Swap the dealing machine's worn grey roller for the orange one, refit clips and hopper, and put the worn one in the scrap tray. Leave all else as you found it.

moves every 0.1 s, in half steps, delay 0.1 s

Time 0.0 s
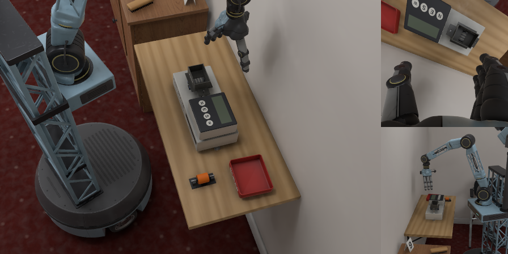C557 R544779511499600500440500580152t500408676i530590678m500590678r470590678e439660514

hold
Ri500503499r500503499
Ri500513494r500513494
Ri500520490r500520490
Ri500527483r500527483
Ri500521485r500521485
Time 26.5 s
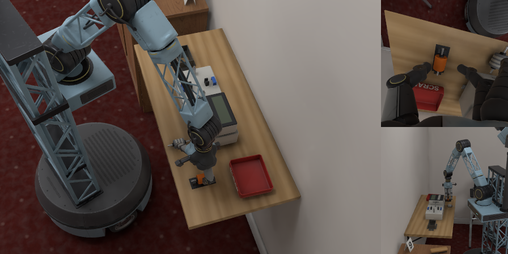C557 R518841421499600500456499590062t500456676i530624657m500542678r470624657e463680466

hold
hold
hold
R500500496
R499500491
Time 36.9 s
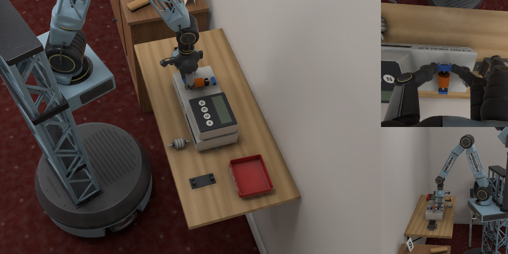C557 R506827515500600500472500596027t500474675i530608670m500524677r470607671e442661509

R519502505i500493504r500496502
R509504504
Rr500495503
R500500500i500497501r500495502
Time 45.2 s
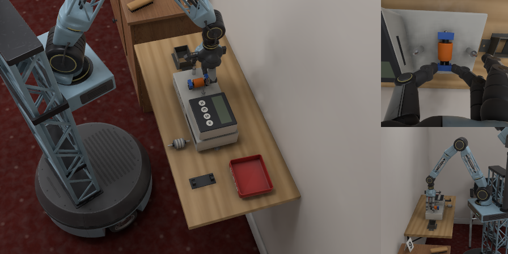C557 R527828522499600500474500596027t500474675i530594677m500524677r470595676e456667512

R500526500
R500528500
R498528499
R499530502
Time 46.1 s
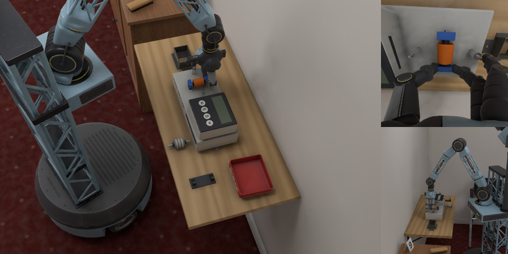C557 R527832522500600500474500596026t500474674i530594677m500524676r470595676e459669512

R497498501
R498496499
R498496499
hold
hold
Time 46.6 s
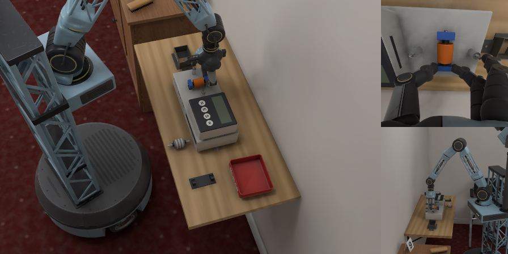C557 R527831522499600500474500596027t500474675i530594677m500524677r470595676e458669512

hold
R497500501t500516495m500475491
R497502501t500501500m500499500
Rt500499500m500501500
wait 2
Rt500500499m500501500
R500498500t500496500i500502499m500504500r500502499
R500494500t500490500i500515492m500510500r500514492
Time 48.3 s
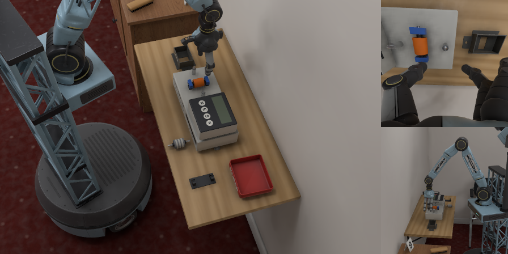C557 R523823540499600500473500596087t500444676i530624658m500555678r470624657e451665518

R454516594t500488500m500511500r500502498
R450526588t500488500m500511500
R445536578t500488500m500511500
R447540567
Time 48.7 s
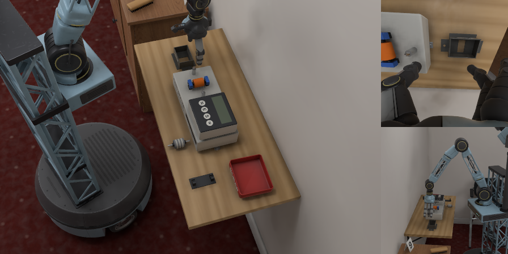C557 R513827560500600499473501596115t500430676i530624657m500569679r470622659e450665527

R453542551
R465538536
R480528520
R488520510
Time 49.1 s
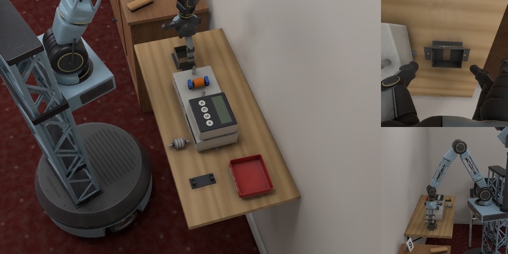C557 R504836571500600500473500596127t500424676i530624657m500574679r470622659e452668535

R495510502
hold
hold
hold
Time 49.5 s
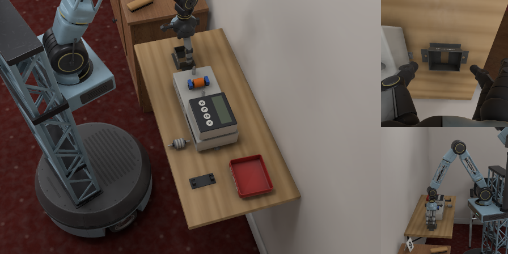C557 R503838571500600500473500596127t500423676i530624657m500574679r470622659e453669537

R500500500
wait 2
R502530501t500504499m500498499
R502558501t500508499m500495499
R502556501500498500500t500510500m500492500
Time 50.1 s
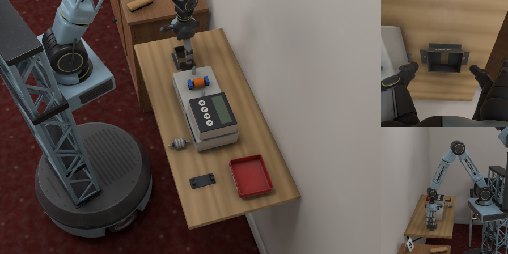C557 R503842571500600500473500596124t500426676i530624657m500573678r470622659e455670537

R500532500t500509500m500490500
R498512499t500507500m500489500
Rt500506500m500489500
Rt500506500m500495500
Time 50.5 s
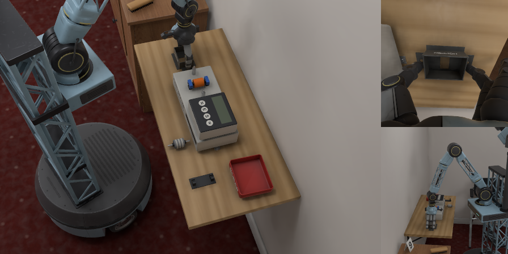C557 R503848571500600500472500596102t500435676i530624657m500561678r470622659e461675541

Rt500507500m500495500
R500496500t500501500m500499500
R500488500t500502501i500497503m500487500r500501499
R500474500t500510501i500493506m500475498r500497502e481486495
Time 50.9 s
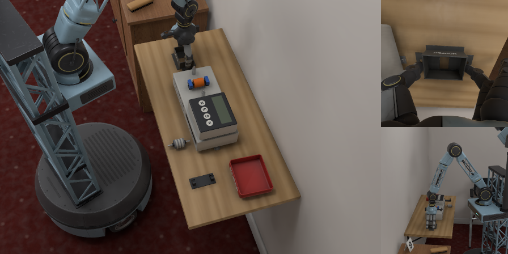C557 R503848571500600500472500596096t500438676i530624657m500557678r470622659e460675541

R499460497t500518500i500493506m500468496r500493506e470478489
R502442494t500520499i500492506m500472496r500492506
R503426486t500525498i500492506m500468494r500494504
R507412475i500492506r500495503
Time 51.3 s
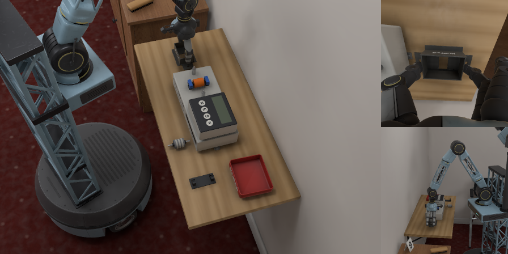C557 R504838570500600500472500596091t500438676i530616664m500553678r470613667e454670538

R510406463t500523498i500492505r500493504
R515410448t500522499i500492505r500492505
R520420435i500492505r500492505
R524438419i500492505r500493504
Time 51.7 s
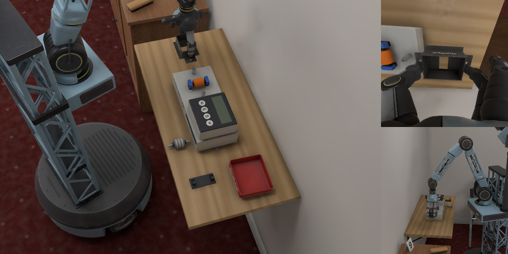C557 R506818561501600500472500596091t500439676i530606671m500553678r470604672e440661527

R526456407
R529476402
R531492401
R530504402
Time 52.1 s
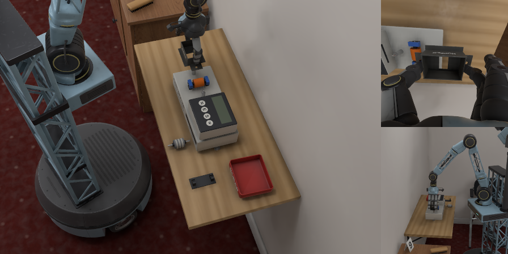C557 R513810538500600501472499596091t500439676i530599675m500553678r470599675e433658516

R528514408
R522518425498502499500
R517520442
R512518464
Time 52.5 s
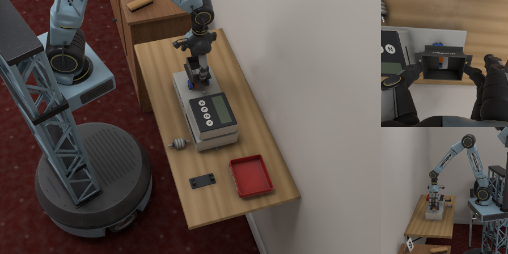C557 R517813523500600501473499596091t500438676i530599675m500553678r470599675e437659513

R505514481
hold
R500502500
hold
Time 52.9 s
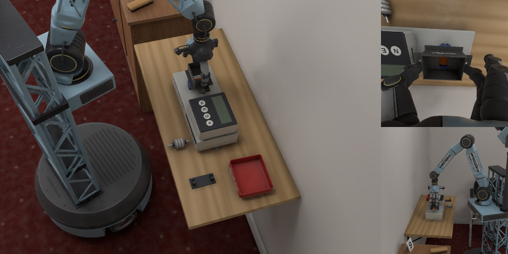C557 R518815519500600500473500596091t500438676i530599675m500553678r470599675e440660512

hold
hold
R501504503499500502500
R502508507499500504500
R502514505
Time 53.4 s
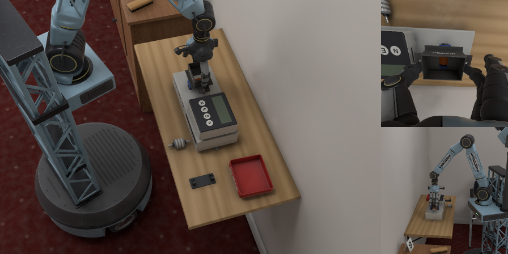C557 R518816519500600500473500596091t500438676i530599675m500553678r470599675e441660512

R499518502
R498518499
R500516500
R500512500
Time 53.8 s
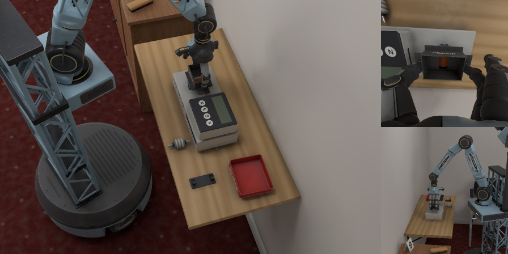C557 R518819520498600499473500596091t500438676i530599675m500553678r470599675e444662512

R500508500
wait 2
R500502500t500512500m500483499
R500504500t500501500m500499500
Rt500499500m500501500
hold
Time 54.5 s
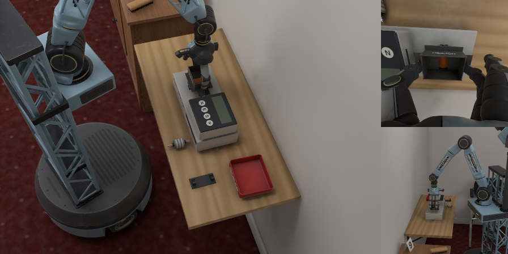C557 R519821520498600500473500596093t500438676i530599675m500554678r470599675e446662512

Rt500499500
Rm500500501
R500498500t500499500m500501500
R500494500t500499501
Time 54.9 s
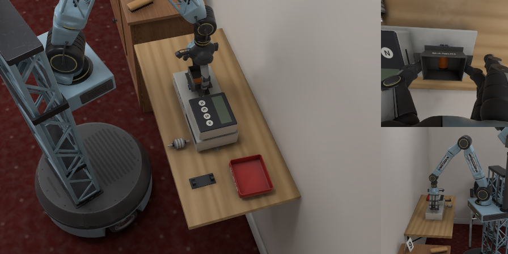C557 R519821520498600500473500596097t500436676i530599675m500556678r470599675e446662513

R498484499
R491472495
R477462483t500501500
R461460468t500502499
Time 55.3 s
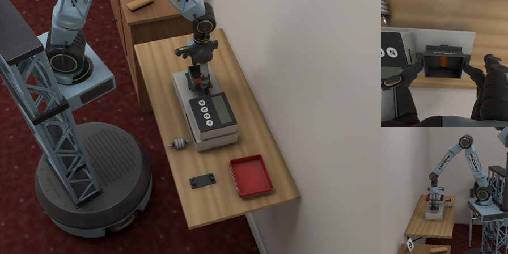C557 R517817519499600499473500596098t500435677i530599675m500556678r470599675e443661512

R445474447t500499499i500512493m500503500r500511493
R436492427t500496499i500515491m500506500r500516490
R439512413t500495500i500513491m500508500r500519487
R447528407i500509493r500515489
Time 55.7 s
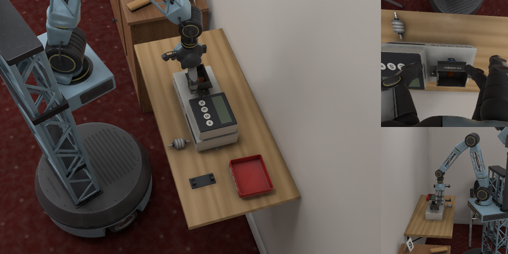C557 R505813506499600500473500596103t500434676i530611668m500560678r470611668e430657509

R459540405500500500500t500499500i500506495m500503500r500510492
R468546404
R477550402t500502499
R488550401498500499500t500502500i500506495
